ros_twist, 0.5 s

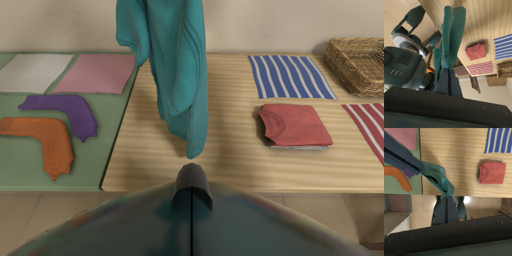R 341 -4 392, 19 5 -98, 24 -97 0, 2. L 415 62 390, -37 -43 -83, 74 -68 2, 4. Base. Head 0 52. Camera 105 0 429, 62 0 -79, 0 -100 0

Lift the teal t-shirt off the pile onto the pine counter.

right_twist: {linear: {x: -0.020, y: -0.032, z: -0.007}, angular: {x: 0.23, y: 0.08, z: 0.19}}
right_gripper: {position: 0.006}
left_twist: {linear: {x: -0.049, y: -0.005, z: -0.008}, angular: {x: 0.12, y: 0.00, z: 0.36}}
left_gripper: {position: 0.000}
cmd_vel: {linear: {x: 0.000, y: 0.000}, angular: {z: 0.000}}
head: {pan: 0.00, tilt: 0.00}
